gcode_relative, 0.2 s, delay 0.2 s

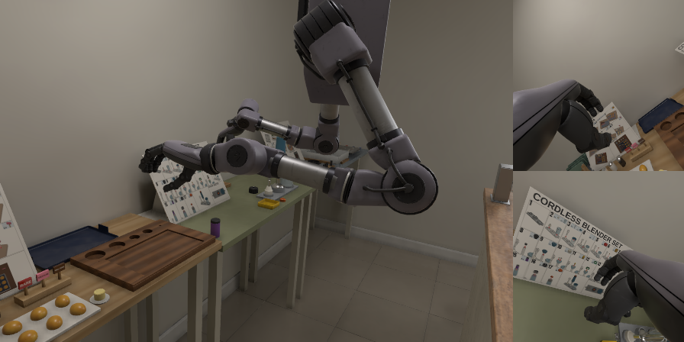R 441 -432 1047, 1 0 -100, 83 -55 1, 50, tips 15 14 124, 23 79 125, 5 79 125, -11 40 66, -27 38 60. L 371 282 1145, 67 -2 -74, -72 22 -66, 40, tips 15 -19 124, 23 -74 125, 5 -75 125, -13 -75 122, -34 -75 109. Base. Camera -19 1046 1393, 21 -94 -26, -97 -23 6

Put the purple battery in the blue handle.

T1 G91 G1 X0.0 Y0.0 Z0.0 A0.0 B0.0 C0.0 S49.9
T2 G91 G1 X0.0 Y0.0 Z0.0 A0.0 B0.0 C0.0 S40.3
M100 (base) 2.4 12.3 1.2
